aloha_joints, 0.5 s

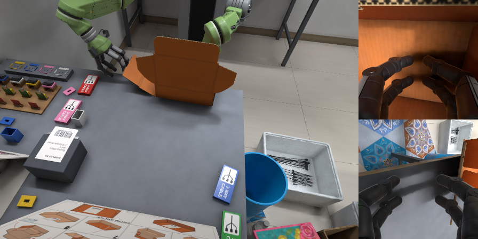R joints 28 4 56 34 81 -137 -58, 511 -297 50, 2 52 -86, 3 86 52, 54, tips 19 -35 147, 18 35 147, -18 35 147, -18 -35 147. L joints -15 8 32 65 143 129 59, 524 35 19, -1 -17 -99, 3 98 -17, 12, tips 19 14 146, 18 -15 146, -18 -15 146, -18 14 146. Torso joints 705. Base. Camera 1183 46 634, -61 -7 -79, -16 99 3
[-0.262, 0.136, 0.561, 1.141, 2.503, 2.254, 1.031, 0.10, 0.019, 0.014, 0.146, 0.018, -0.015, 0.146, -0.018, -0.015, 0.146, -0.018, 0.014, 0.146, 0.491, 0.076, 0.985, 0.596, 1.412, -2.393, -1.017, 0.43, 0.019, -0.035, 0.147, 0.018, 0.035, 0.147, -0.018, 0.035, 0.147, -0.018, -0.035, 0.147, 0.705, 0.000, 0.000, 0.000]

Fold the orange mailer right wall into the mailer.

[-0.258, 0.134, 0.539, 1.142, 2.529, 2.219, 1.047, 0.17, 0.017, 0.023, 0.150, 0.018, -0.015, 0.146, -0.018, -0.015, 0.147, -0.018, 0.021, 0.148, 0.403, -0.051, 1.193, 0.620, 1.529, -2.485, -0.808, 0.43, 0.019, -0.035, 0.147, 0.018, 0.036, 0.147, -0.018, 0.035, 0.147, -0.018, -0.035, 0.147, 0.705, 0.000, 0.000, 0.000]
